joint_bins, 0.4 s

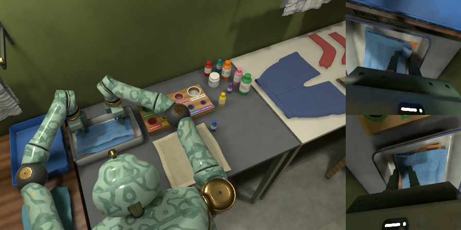R joints 127 9 -88 55 -127 123 98, 702 -75 42, 0 -1 -100, -100 6 0, 25. L joints 127 10 -89 52 -127 123 87, 715 97 43, 0 1 -100, 100 -6 0, 25. Torso joints 56. Base. Camera -32 -17 967, 56 -24 -80, -44 -90 -4

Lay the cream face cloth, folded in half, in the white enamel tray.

129 127 128 125 128 129 126 57 129 127 128 126 128 128 127 58 128 128 128 128
